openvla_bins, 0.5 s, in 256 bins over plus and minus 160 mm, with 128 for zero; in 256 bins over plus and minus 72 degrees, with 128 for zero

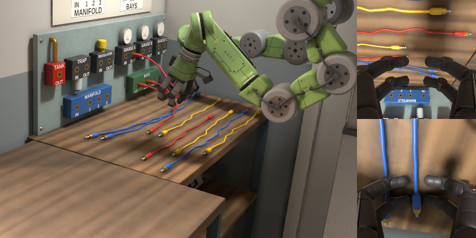R 13 -86 2093, -9 94 32, -97 -15 18, 22, tips 18 -19 131, 18 19 131, -18 19 131, -18 -19 130. L -24 -50 1540, -36 83 43, -45 25 -86, 23, tips 19 19 131, 18 -19 131, -18 -20 131, -18 20 131. Base. Camera 589, 9 -94 -32

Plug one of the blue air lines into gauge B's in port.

128 128 128 128 128 128 23 128 132 128 128 123 128 128 122 128 128 133 128 128 128 128 128 128 128 46 128 128 128 128 128 128 128 128 128 128 128 128 128 128 128
